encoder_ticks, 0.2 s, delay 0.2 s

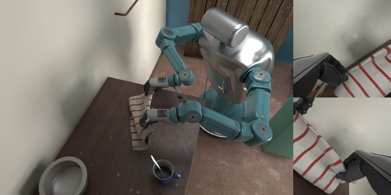R joints 135 -6 -100 86 -134 112 -69, 673 9 98, 46 -27 -85, 73 -43 53, 0, tips 15 38 125, 22 51 126, 4 49 126. L joints 114 49 -67 92 69 -46 22, 771 198 147, 45 -25 -86, -78 36 -52, 0, tips 16 -40 124, 22 -52 125, 4 -51 124. Torso joints 24. Camera 925 627 903, -23 -58 -78, -90 43 -5
3581,1983,915,3022,528,3328,1261,0,15,38,125,22,51,126,4,49,126,3346,2606,1289,3091,2833,1528,2298,0,16,-40,124,22,-52,125,4,-51,124,24

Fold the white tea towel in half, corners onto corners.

3546,1948,904,3053,547,3364,1332,0,17,55,119,20,42,122,5,42,123,3284,2703,1288,3210,2822,1533,2328,0,16,-50,120,21,-45,122,4,-49,123,23
